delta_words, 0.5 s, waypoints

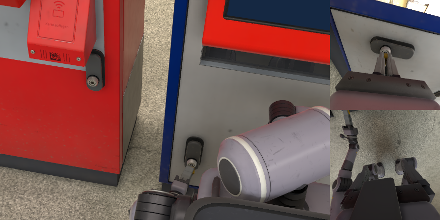R 335 1104 875, 0 100 0, 99 0 -17, 94. L 173 1458 1137, 36 7 93, 0 -100 7, 9. Camera 1750, 4 71 70, 100 -6 0

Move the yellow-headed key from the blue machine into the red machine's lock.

R right 0 L left 5 up 1 near 20 tipaway 0 close 9
